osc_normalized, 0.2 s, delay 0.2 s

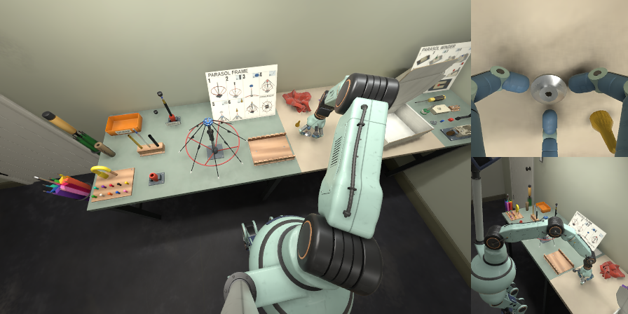R 505 -328 5, -1 0 -100, 83 55 -1, 46, tips 0 -32 132, 27 15 132, -27 16 133. Base. Camera 35 199 774, 45 -8 -89, -18 -98 0

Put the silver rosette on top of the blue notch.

[0.001, -0.001, -0.007, 0.000, 0.000, 0.000, 0.34, 0.000, 0.000, 0.000, 0.000, 0.000, 0.000, 0.000, 0.000, 0.000, 0.000, 0.000, 0.000]
